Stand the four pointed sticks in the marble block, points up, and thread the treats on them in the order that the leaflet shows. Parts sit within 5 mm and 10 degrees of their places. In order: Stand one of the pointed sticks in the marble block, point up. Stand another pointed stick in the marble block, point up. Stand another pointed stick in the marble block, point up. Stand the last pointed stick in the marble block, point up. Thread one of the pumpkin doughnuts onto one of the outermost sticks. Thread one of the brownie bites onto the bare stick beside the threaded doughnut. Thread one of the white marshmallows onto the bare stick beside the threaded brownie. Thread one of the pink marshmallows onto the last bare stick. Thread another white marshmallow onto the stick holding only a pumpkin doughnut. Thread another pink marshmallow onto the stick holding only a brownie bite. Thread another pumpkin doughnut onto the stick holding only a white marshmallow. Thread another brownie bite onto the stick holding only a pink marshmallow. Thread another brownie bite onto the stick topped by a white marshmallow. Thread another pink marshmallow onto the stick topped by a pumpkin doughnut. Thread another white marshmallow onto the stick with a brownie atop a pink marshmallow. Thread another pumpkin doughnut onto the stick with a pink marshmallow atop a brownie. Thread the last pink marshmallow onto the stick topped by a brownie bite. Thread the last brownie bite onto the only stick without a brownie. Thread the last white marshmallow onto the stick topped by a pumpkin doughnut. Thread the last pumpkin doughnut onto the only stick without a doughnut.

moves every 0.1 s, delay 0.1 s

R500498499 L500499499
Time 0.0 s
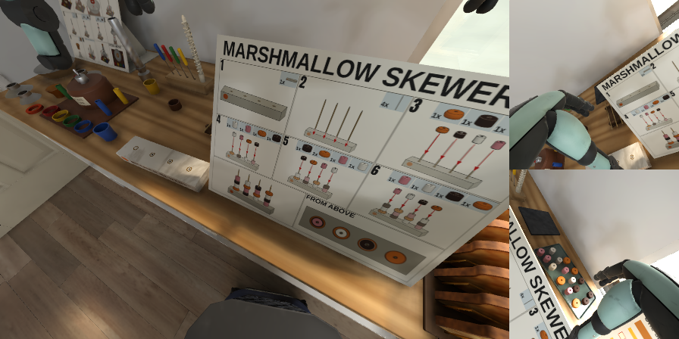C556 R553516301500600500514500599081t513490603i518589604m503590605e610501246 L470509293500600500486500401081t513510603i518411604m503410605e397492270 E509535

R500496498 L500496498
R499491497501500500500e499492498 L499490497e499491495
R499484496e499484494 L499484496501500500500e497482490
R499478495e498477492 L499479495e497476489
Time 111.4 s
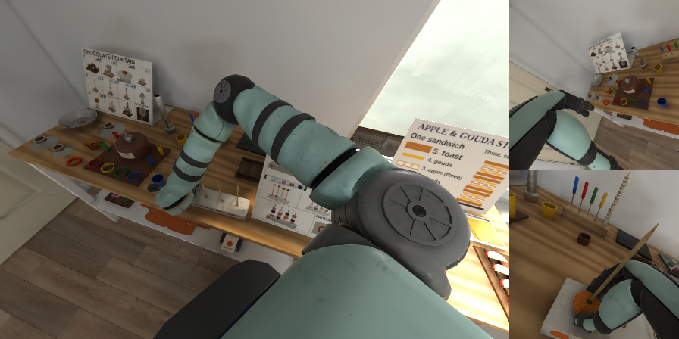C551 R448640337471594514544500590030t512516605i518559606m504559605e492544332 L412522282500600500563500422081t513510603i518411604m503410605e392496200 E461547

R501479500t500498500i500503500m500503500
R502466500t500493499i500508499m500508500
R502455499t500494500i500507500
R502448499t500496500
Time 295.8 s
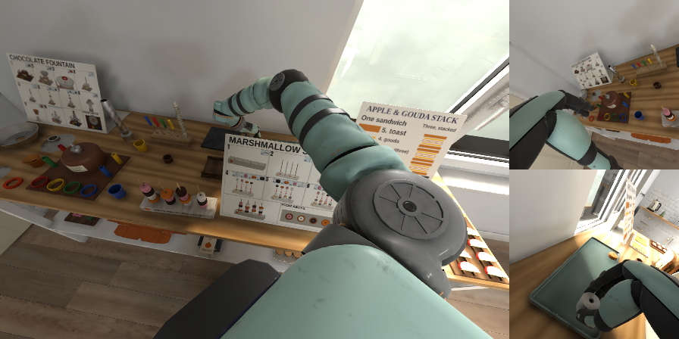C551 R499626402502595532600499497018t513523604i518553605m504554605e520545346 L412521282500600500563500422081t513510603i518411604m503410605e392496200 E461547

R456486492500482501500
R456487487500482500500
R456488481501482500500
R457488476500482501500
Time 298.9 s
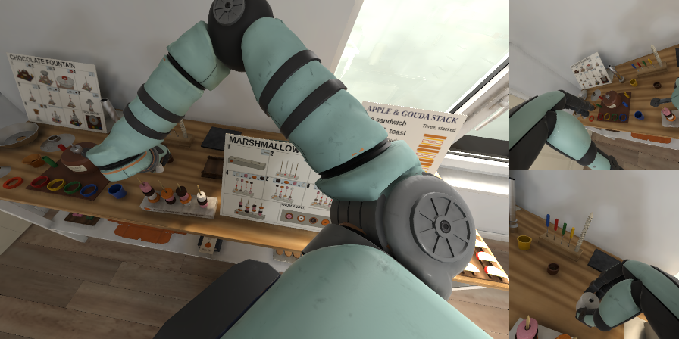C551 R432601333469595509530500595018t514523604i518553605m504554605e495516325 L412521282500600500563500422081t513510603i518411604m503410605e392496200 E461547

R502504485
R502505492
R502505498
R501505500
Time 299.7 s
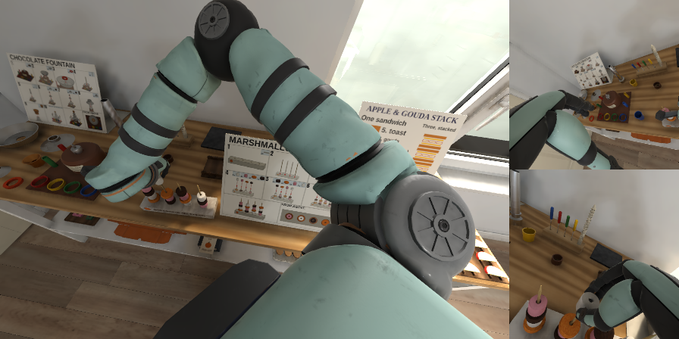C551 R432608327469595510530500595018t514523604i518553605m504554605e490520323 L412521282500600500563500422081t513510603i518411604m503410605e392496200 E461547

R499528501
R500523500
R500514500
R500506500
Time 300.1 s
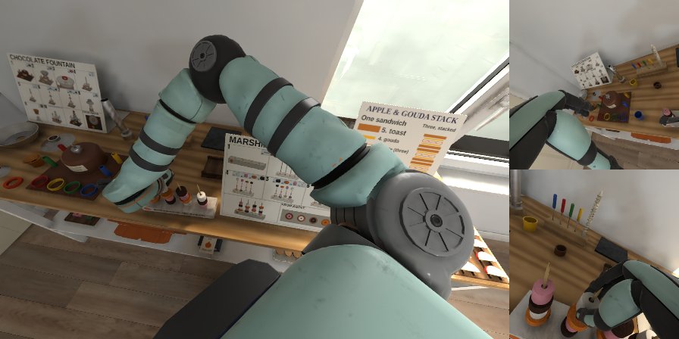C551 R431620327470595509530500595018t514523604i518553605m504554605e487529323 L412521282500600500563500422081t513510603i518411604m503410605e392496200 E461547

hold
hold
hold
hold
Rt500502499i500498499m500499500
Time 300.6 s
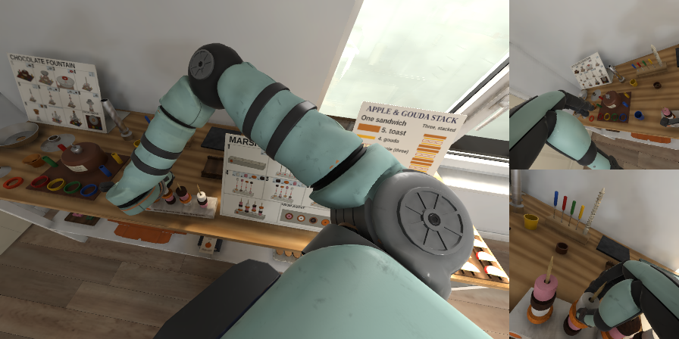C551 R431622328469595510530500595018t514523604i518553605m504554605e486530323 L412521282500600500563500422081t513510603i518411604m503410605e392496200 E461547

R502500500t500499500i500499500m500499500
Ri500501500m500501500
R501497500t500499500i500502500m500502500
R501489499t500498500i500503500m500503500
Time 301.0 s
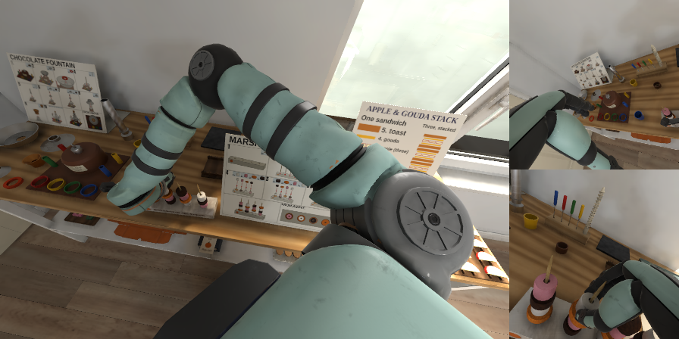C551 R431622328469595509530500595020t513521604i518553605m504554605e486531323 L412521282500600500563500422081t513510603i518411604m503410605e392496200 E461547

R502480499t500497500i500503500m500503500
R503467500t500492500i500510500m500509500
R505459502500501500500t500487500i500514500m500514500
R513463514500506500500i500513500m500513500
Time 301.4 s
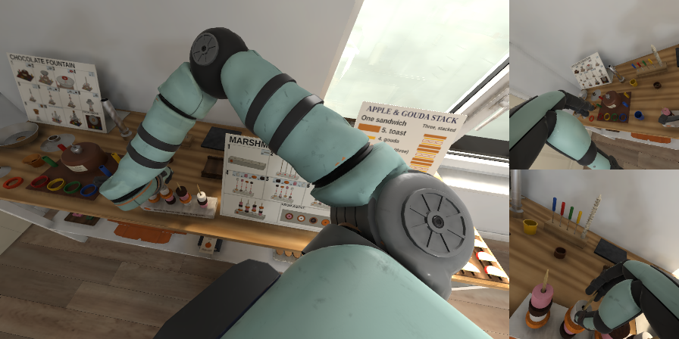C551 R431614328469595510530500595028t513518604i518558605m504559605e489524323 L412521282500600500563500422081t513510603i518411604m503410605e392496200 E461547

R522472527500511500500
R528484536499514499500
R530492542499516499500
R531495543499517499500
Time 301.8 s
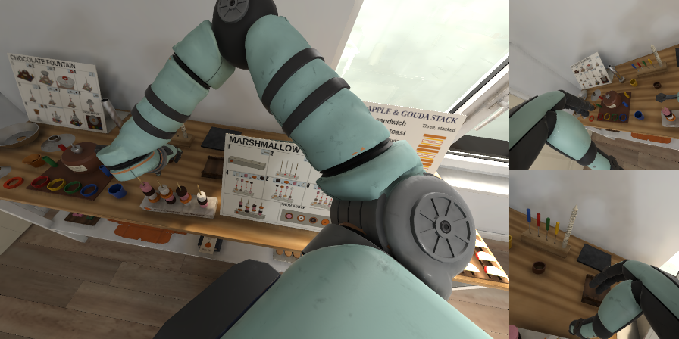C551 R439602338471595513543501590051t513507604i518571606m503571605e498515328 L412521282500600500563500422081t513510603i518411604m503410605e392496200 E461547

R533495542500517499500t499500500
R534496540500517500500
R535498539500517500500
R536500538500518499500
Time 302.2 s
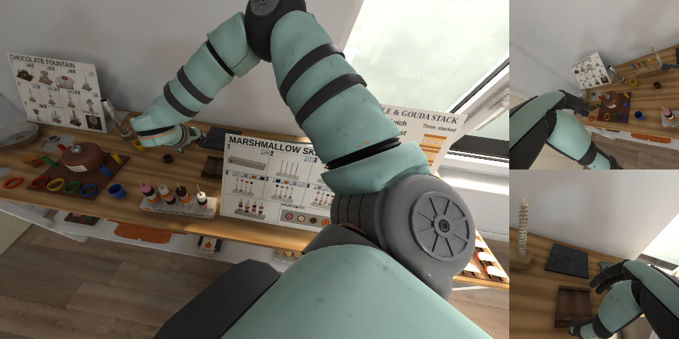C551 R453600357475595519565502576052t513507604i518571605m503571605e508515334 L412521282500600500563500422081t513510603i518411604m503410605e392496200 E461547

R537501537500518499500
R538502535499518499500
R539504533499518499500
R540505531500519499500
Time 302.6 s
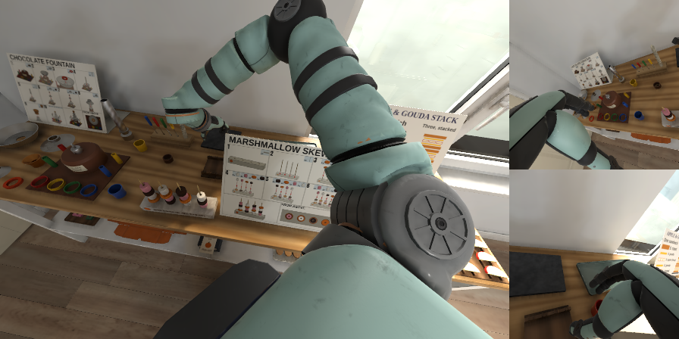C551 R469601374482596523583502556052t512507604i518571605m503571605e517517339 L412521282500600500563500422081t513510603i518411604m503410605e392496200 E461547

R541506529500518499500
R543507527500517499500
R545509524500517499500e521514509
R547510519500515500500e527518511
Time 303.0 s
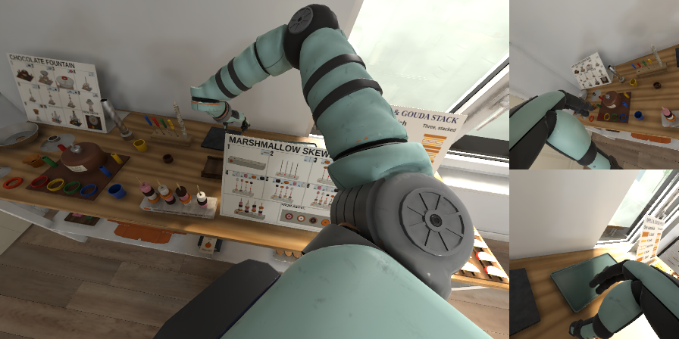C551 R488605388490596526595501531052t512507604i518571605m503571605e524521343 L412521282500600500563500422081t513510603i518411604m503410605e392496200 E461547

R549511515500513500500e529516509
R550513511500512499500
R550514507500510499500
R549514503500508500500e533511503
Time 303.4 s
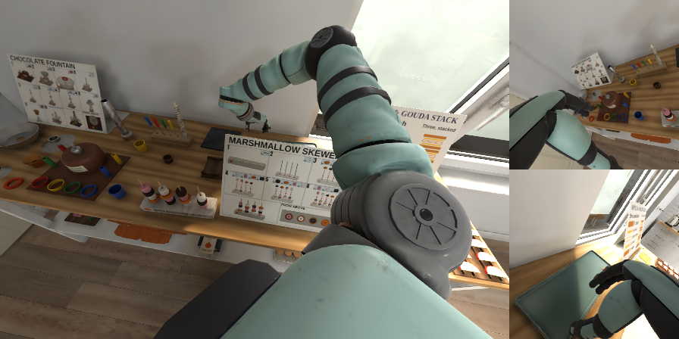C551 R509611395497596527599501510052t512507604i518571605m503571605e537527346 L412522282500600500563500422081t513510603i518411604m503410605e392496200 E461547

R550514499500506500500e535513502
R550515497500505500500
R550516496500505500500
R550516495500505499500
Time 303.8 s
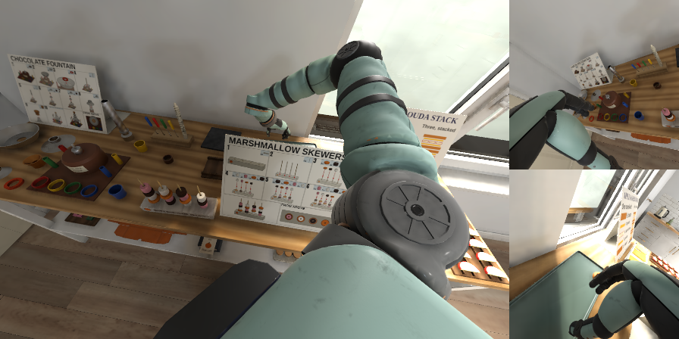C551 R531618396499596527600501500052t512507604i518571605m503571605e552531346 L412522282500600500563500422081t513510603i518411604m503410605e392497200 E461547

R549515495499505499500
R549515495499505500500e529511494
R550515495500505500500
R550515495500505500500
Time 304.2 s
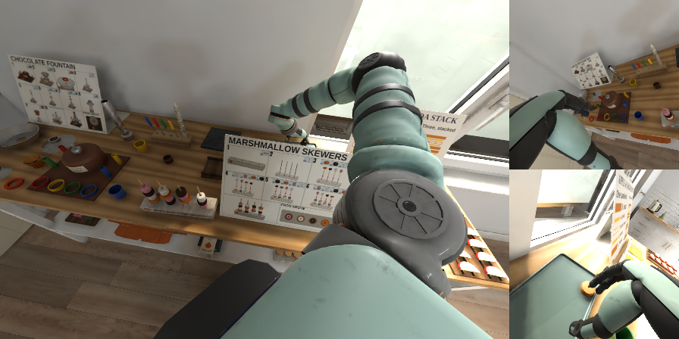C551 R553626395502597526600500492052t512507604i518571605m503571605e565535344 L411522282500600500563500422081t513510603i518411604m503410605e392497200 E461547

R546517495500505500500
R531522496
R515524498
R504515499
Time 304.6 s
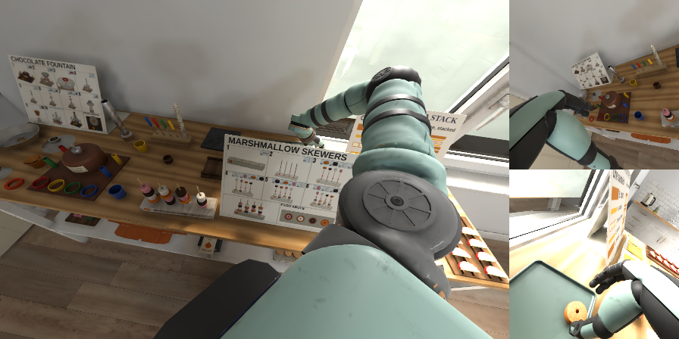C551 R571635393503597525599500486052t512507604i518571605m503571605e572540342 L411522283500600500563500422081t513510603i518411604m503410605e391497200 E461547

R500503499501501500500
hold
R500497498
R500498498
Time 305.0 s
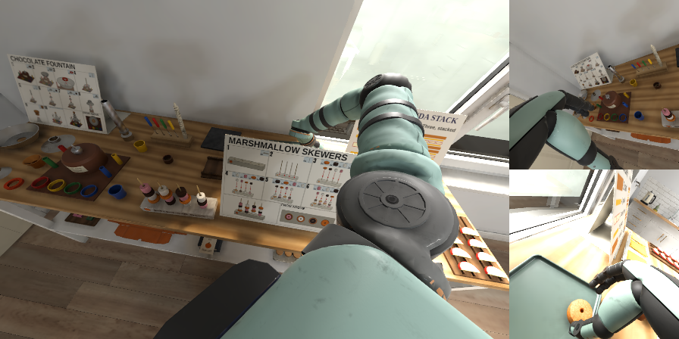C551 R573639393504597526599500485052t512507604i518571605m503571605e571542342 L411522282500600500563500422081t513510603i518411604m503410605e391497200 E461547

hold
R499498499
R498498498
hold
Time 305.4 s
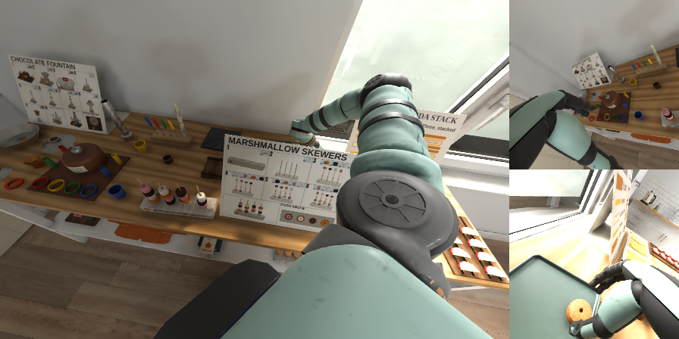C551 R573639393504597526599500485052t512507604i518571605m503571605e571542342 L411522283500600500563500422081t513510603i518411604m503410605e391497200 E461547

hold
hold
R501505499t500506500i499495500m500495500
R502512499
R502514498500499500500m500495500
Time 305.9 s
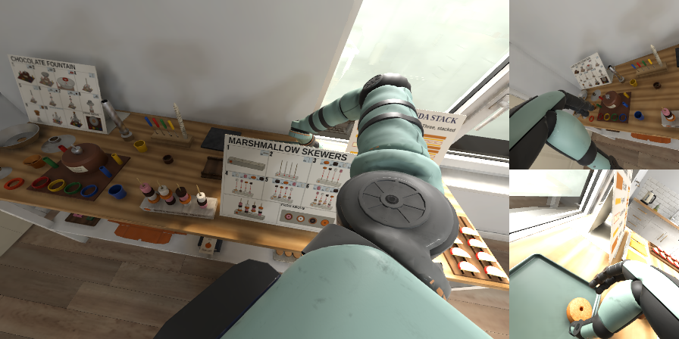C551 R573641393504597526599500485050t512508604i518570606m503571605e571543343 L411522282500600500563500422081t513510603i518411604m503410605e391497200 E461547

R501513498t500504500i500495500m500495500
R500509498500500500500t500504500i500495500m500495500
R500503499t500504500i500494500m500495500
R499500499t500504500i500494500m500495500
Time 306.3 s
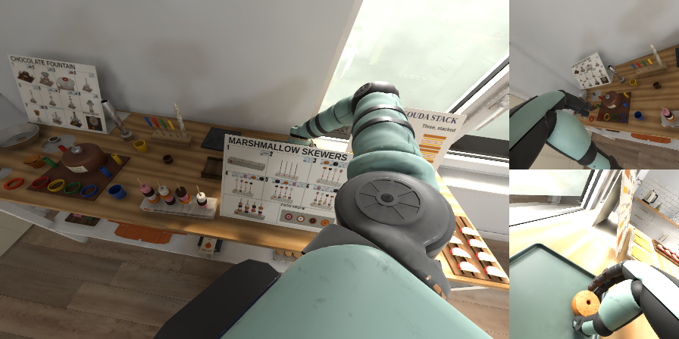C551 R573647393504597526599500485038t513514604i517564606m504564605e569547344 L411522282500600500563500422081t513510603i518411604m503410605e391497200 E461547

R499500499t500499500i500499500
Rm500496500
Rm500496500
hold
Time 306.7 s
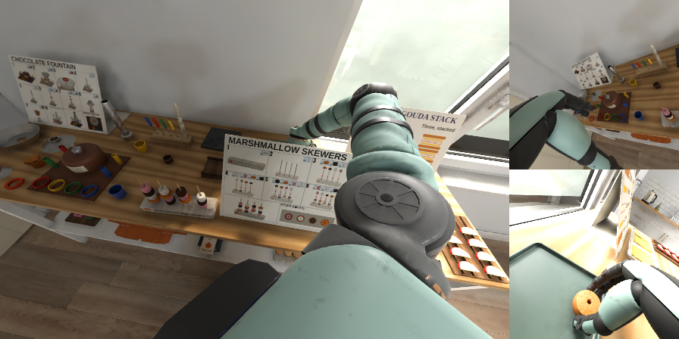C551 R573647393504597526599500485035t512514604i518561606m504560605e569548344 L411522283500600500563500422081t513510603i518411604m503410605e391497200 E461547

R499497499t500504499i500497499m500501500
R499487499t501509499i500494499m499500500
R498475501t501512498i500492498m500498499
R486470507500499500500t501507499i500495499m500498499
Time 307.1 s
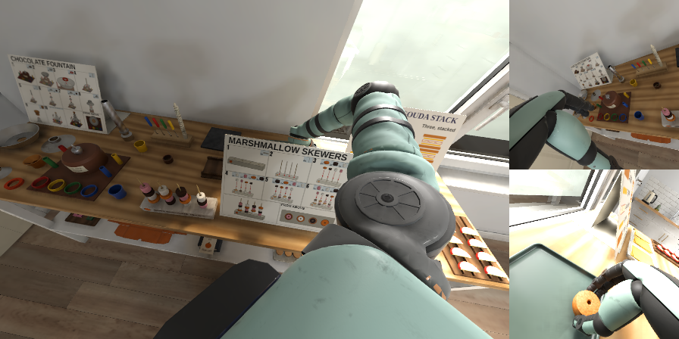C551 R573645393504597525599500486033t513515604i518560605m504560605e570546343 L411522283500600500563500422081t513510603i518411604m503410605e391497200 E461547

R471471514t500507499i500494499m500497499
R460477520501498500500t500508499i500494499
R455484524501497500500t500507499i500495499m500498500
R453486525501497499500
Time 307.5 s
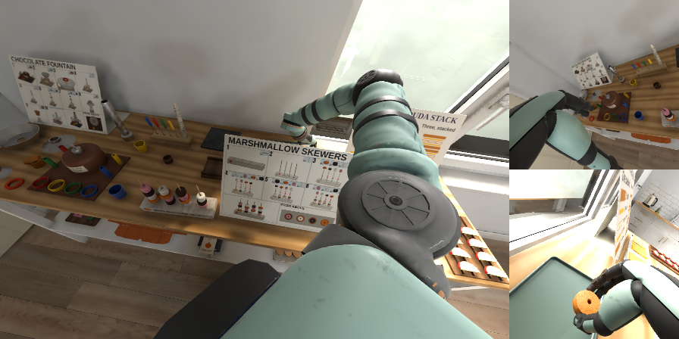C551 R562634399503597526599500488030t512516604i518559605m503559604e565541345 L411522282500600500563500422081t513510603i518411604m503410605e391497200 E461547

R452486524502498499500t501507499i500495499
R452486522502498500500t501508499i500494499m500498499
R451486520501497500500t501509499
R449485514501497500500t501510498i499492498m500496499
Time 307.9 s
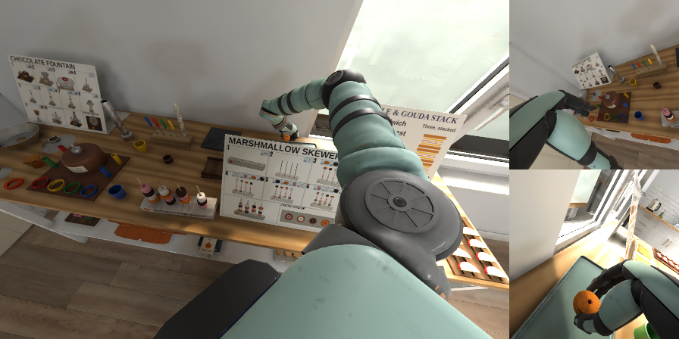C551 R541629410503596527600500491029t512517604i518559605m503559605e549545348 L412522282500600500563500422081t513510603i518411604m503410605e392497200 E461547

R448484507502497500500
R448484499
R448485491501498500500
R450485483501498500500t501508499i500494499
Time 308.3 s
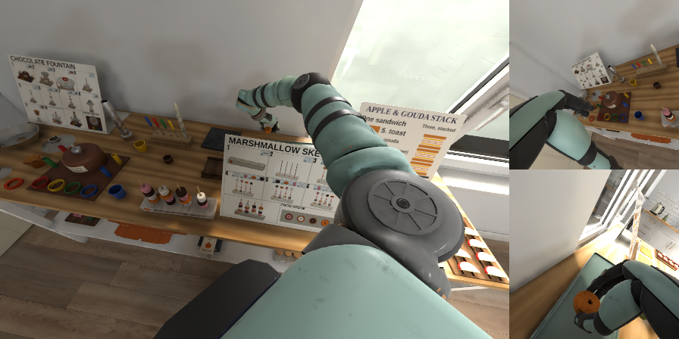C551 R518623414502596528600500495028t512518604i517558605m503558604e532547348 L412522282500600500563500422081t513510603i518411604m503410605e392496200 E461547

R453485475501498500500t501506500i500495500m500498500
R457487468501498500500
R460488464t501508499i500495499
R462488461t501509498i500494498
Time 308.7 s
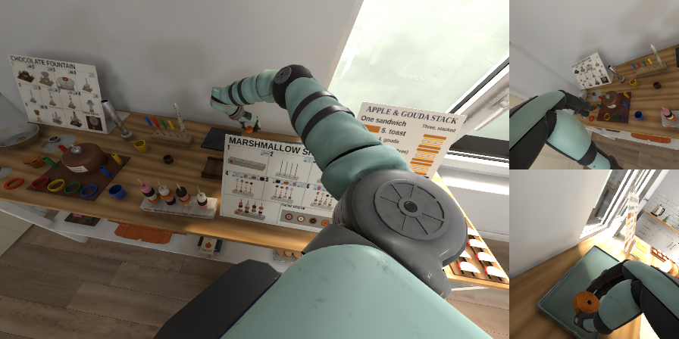C551 R497617404501595530600500498028t512517605i517558606m503557605e521542346 L412522282500600500563500422081t513510603i518411604m503410605e392496200 E461547

R463489460500499501500t501510498i500493498m500497499
R463489460
R463489460
R463489460
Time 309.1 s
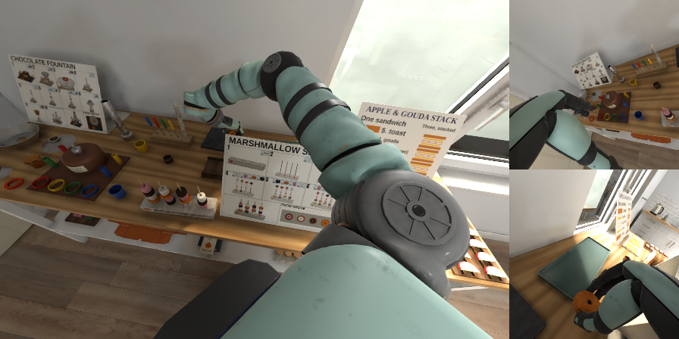C551 R480613387500595531600500499027t513518604i518558605m503557605e513536343 L412522282500600500563500422081t513510603i518411604m503410605e392496200 E461547

R463489459500499500500
R464488460
R465488460500499500500t500508499i500495499
R469489457t500509498i500494498
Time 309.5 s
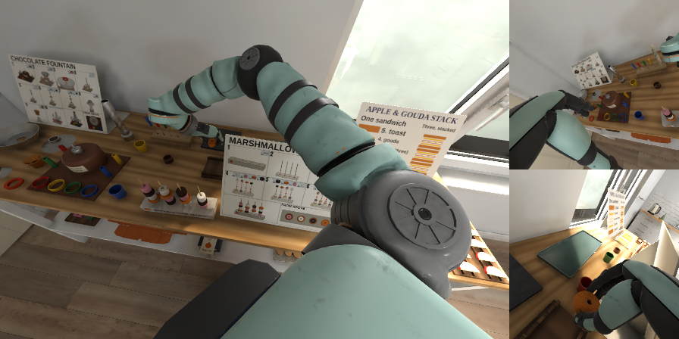C551 R464608370500595531600500500027t513518604i518557605m503557605e502533337 L412522282500600500563500422081t513510603i518411604m503410605e392496200 E461547

R476490454500499500500t500506499i500496499m500498499
R494491451500498500500t501507498i500495499
R513494451500498500500t501509498
R528496455500498500500t501510498i499494499
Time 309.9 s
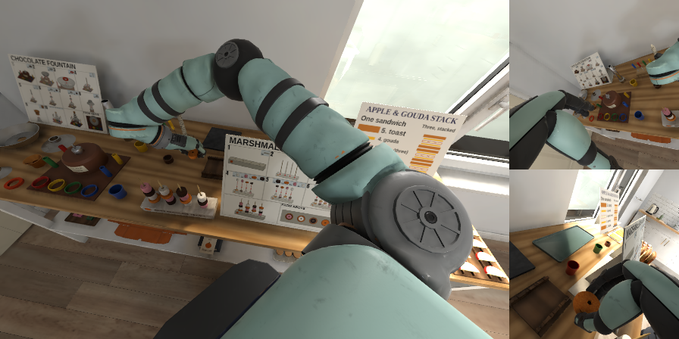C551 R454604350499595532600500502027t512518604i518557605m503557605e495529331 L412522282500600500563500422081t513510603i518411604m503410605e392496200 E461547

R536498460500498500500m501497499
R533498468500498500500t501510498i499492498m501496499
R526499476e512501508
R515499487499500499500
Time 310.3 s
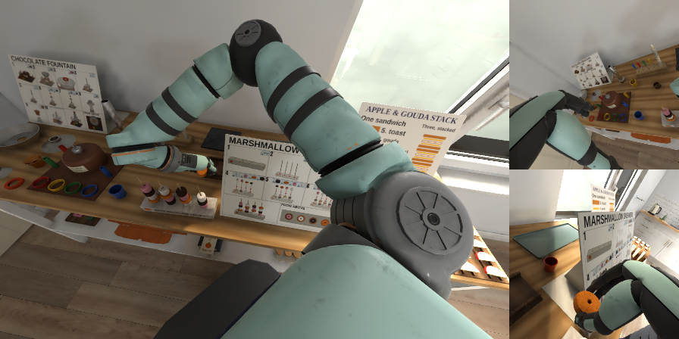C551 R466603332497594533600501506027t512518604i517558605m504557605e501524334 L412522282500600500563500422081t513510603i518411604m503410605e392497200 E461547

hold
Rt501509499i500494499
Rt501507499i500495499m500498500
hold
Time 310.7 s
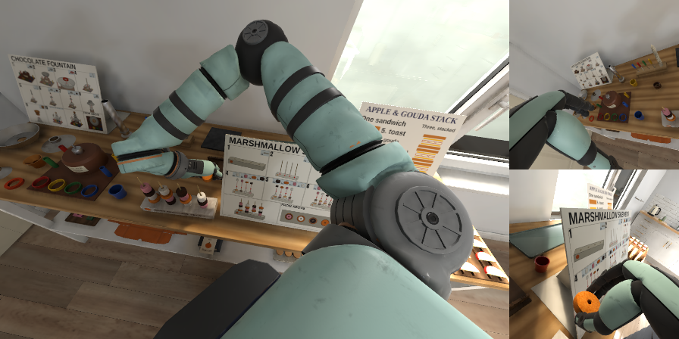C551 R470603329498594533600500507026t512518604i517557605m504557605e503525335 L411522282500600500563500422081t513510603i518411604m503410605e392497200 E461547

hold
R502499500
R503500500
hold
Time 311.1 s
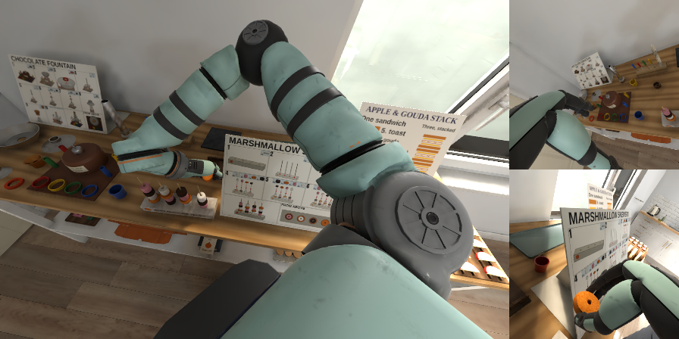C551 R470603329498595532600500506027t512518604i517557605m504557605e503525336 L412522282500600500563500422081t513510603i518411604m503410605e392497200 E461547

hold
hold
R491499493
R481500488
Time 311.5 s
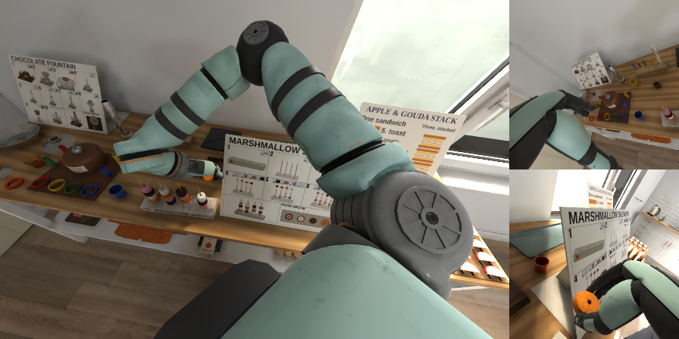C551 R470604329498595532600500506027t512518604i517557605m504557605e503525336 L412522282500600500563500422081t513510603i518411604m503410605e392497200 E461547

R481501488
R485503490
R492505494
R499505498
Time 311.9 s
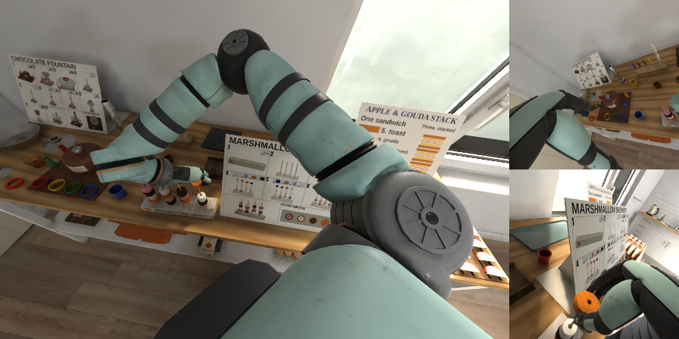C551 R462605324499595532600499506027t512518604i517557605m504557605e496527331 L412522282500600500563500422081t513510603i518411604m503410605e392497200 E461547

R502505500
R502505500
R502503500
hold
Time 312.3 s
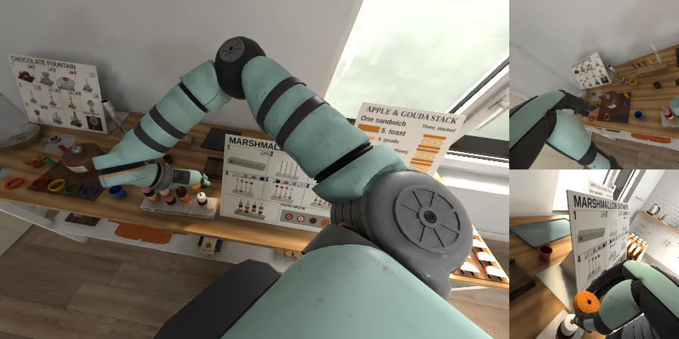C551 R462608324498595532600500506027t512518604i517557605m504557605e495530331 L412522282500600500563500422081t513510603i518411604m503410605e392497200 E461547

hold
hold
R501509499
R501519500
R501523500
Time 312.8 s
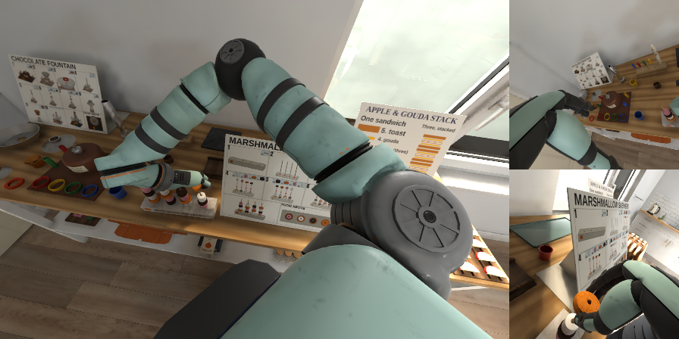C551 R462610324498595532600500506027t512518604i517557605m504557605e494531331 L412522282500600500563500422081t513510603i518411604m503410605e392497200 E461547

R501523500
R501518500
R501511499t501508499m500497499
R501505499
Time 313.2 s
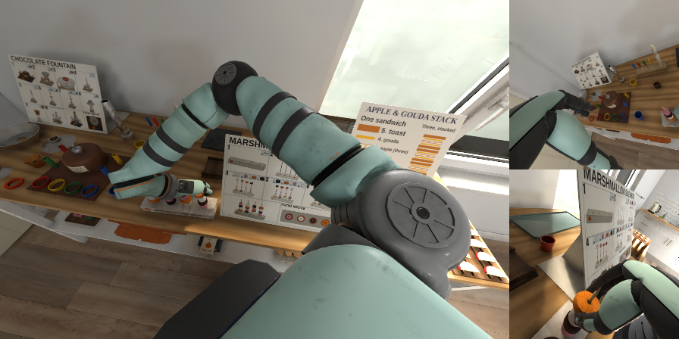C551 R462620324499595533600499506027t512518604i517557605m504557605e493539331 L412522282500600500563500422081t513510603i518411604m503410605e392497200 E461547

hold
hold
hold
hold
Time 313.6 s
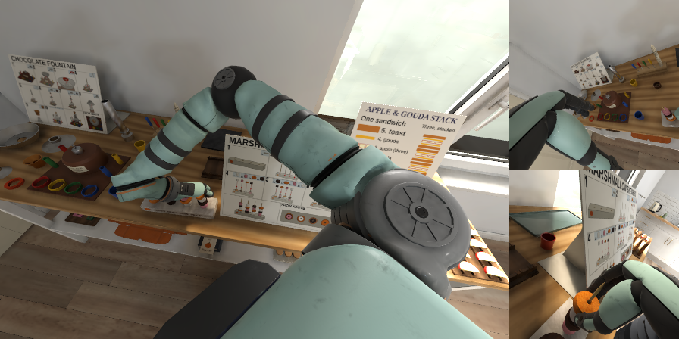C551 R461622324498595532600500506027t512517604i517557605m504557605e492540331 L412522282500600500563500422081t513510603i518411604m503410605e392497200 E461547

R501499500t501506499i500496499m500498499
R501500500t500502500i500499500m500499500
Rt500499500i500501500m500501500
R501498499t500499500i500501500m500502500
R501491499t500498500i500502500m500502500
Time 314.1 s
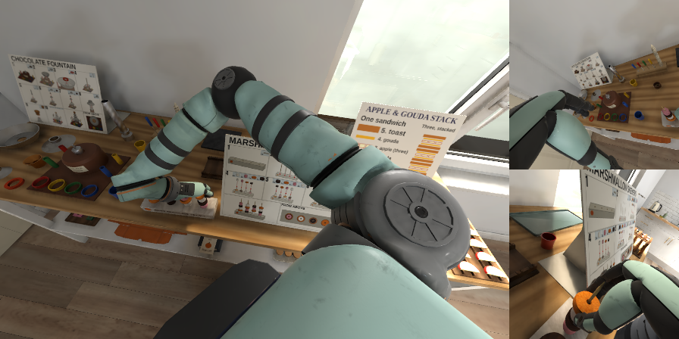C551 R461622324498595532600500506029t512516605i517558605m504557605e492540331 L412522282500600500563500422081t513510603i518411604m503410605e392497200 E461547

R502481499t500498500i500502500m500503500
R502468498t500495500i500507500m500507500
R500458499t500490500i500512500m500512500e506472499
R493454504t500488500i500514500m500514500e504472496
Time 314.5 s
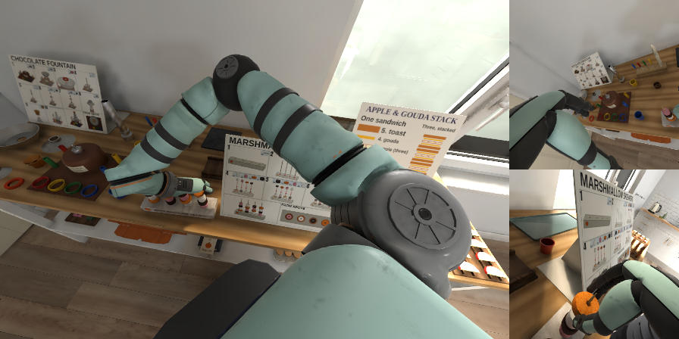C551 R462614324498595532600500507035t512514605i518561606m504561605e494534331 L412522282500600500563500422081t513510603i518411604m503410605e392497200 E461547

R486454508t500492500
R480456513
R477459515
R480466513
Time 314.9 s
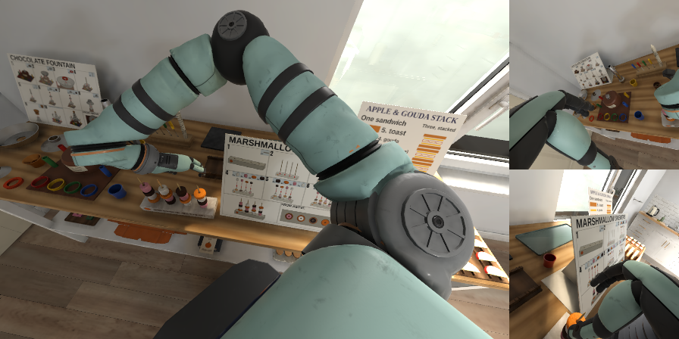C551 R456594327498595532600500506059t512503605i518575606m504575605e494520327 L412521282500600500563500422081t513510603i518411604m503410605e392496200 E461547

R485475509
R492486505
R499495502
hold
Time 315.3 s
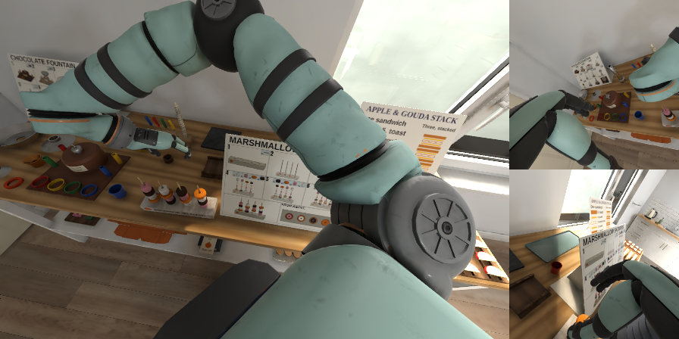C551 R449583332498595532600500506060t512503605i518575606m504575605e492515322 L412522282500600500563500422081t513510603i518411604m503410605e392496200 E461547

hold
hold
hold
hold
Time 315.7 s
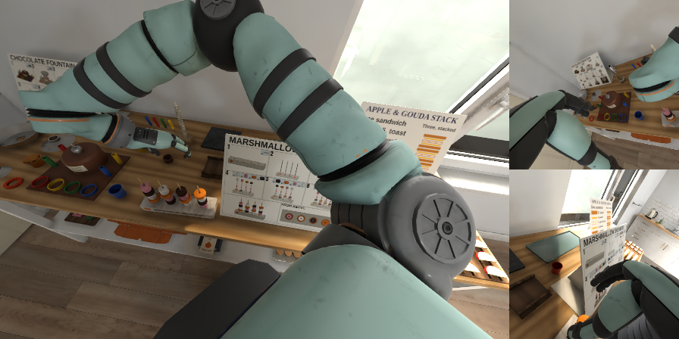C551 R448583332498595532600500506060t512503605i518575606m504575605e492514322 L412522282500600500563500422081t513510603i518411604m503410605e392496200 E461547

hold
hold
hold
hold
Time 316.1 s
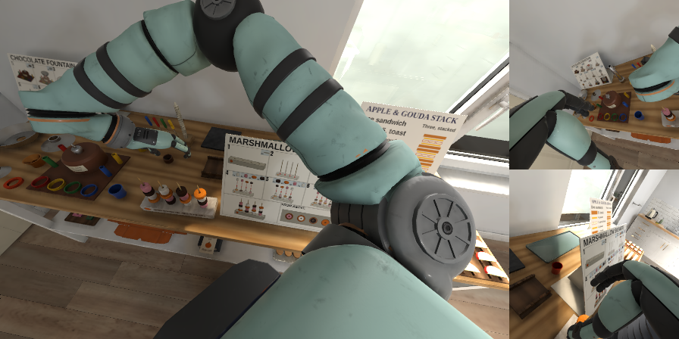C551 R448583332498595532600500506060t512503605i518575606m504575605e492514322 L412521282500600500563500422081t513510603i518411604m503410605e392496200 E461547

hold
hold
hold
hold
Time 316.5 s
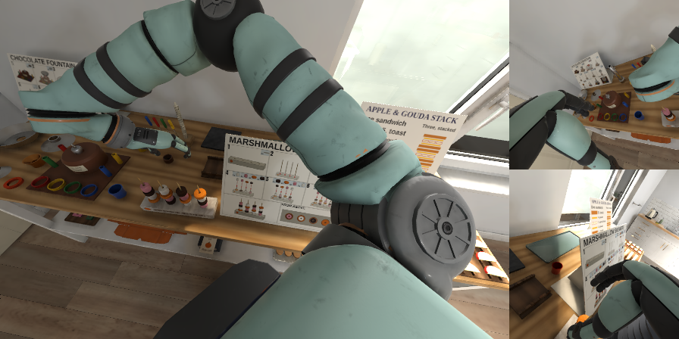C551 R448583332498595532600500506060t512503605i518575606m504575605e492514322 L412521282500600500563500422081t513510603i518411604m503410605e392496200 E461547

done
